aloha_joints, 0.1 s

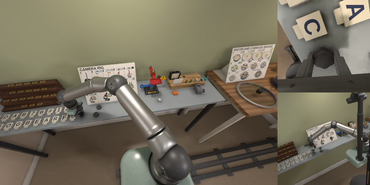R joints -24 70 53 69 -55 66 4, 452 503 18, 0 0 -100, 97 -26 0, 38. Torso joints 533. Base. Camera 9 137 720, 64 -11 -76, -17 -99 0
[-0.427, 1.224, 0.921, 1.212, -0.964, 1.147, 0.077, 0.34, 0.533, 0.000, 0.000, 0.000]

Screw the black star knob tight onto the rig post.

[-0.424, 1.206, 0.926, 1.216, -0.953, 1.158, 0.074, 0.25, 0.533, 0.000, 0.000, 0.000]
